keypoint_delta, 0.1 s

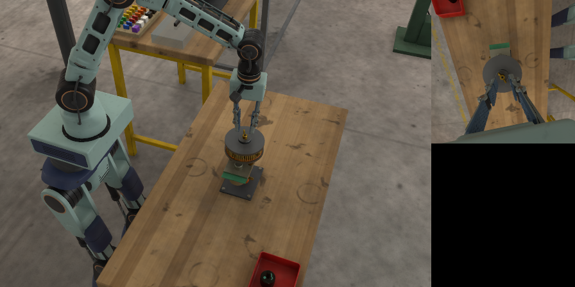R 90 931 994, -1 100 0, -98 -1 22, 31. Base. Camera 1185, 0 71 70, 100 0 0

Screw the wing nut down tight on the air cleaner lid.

R482466517500499501499499500 B500500500
